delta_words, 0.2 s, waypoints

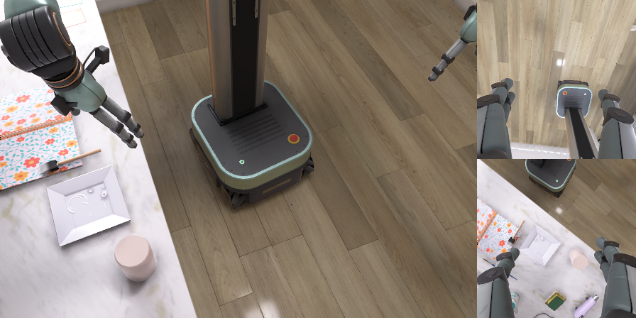R -250 627 489, 9 98 16, 88 0 -47, 120, tips 0 -68 147, 12 69 147, -12 69 147. L 508 726 734, 0 100 0, -88 0 -47, 126, tips 0 75 145, 12 -74 147, -12 -74 147. Camera 1685, 0 84 55, 100 0 0

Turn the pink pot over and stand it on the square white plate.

R left 2 up 7 near 12 tipaway 2 cw 9 tipright 2 close 3t500503501i500497501m500497501 L right 0 tipaway 0
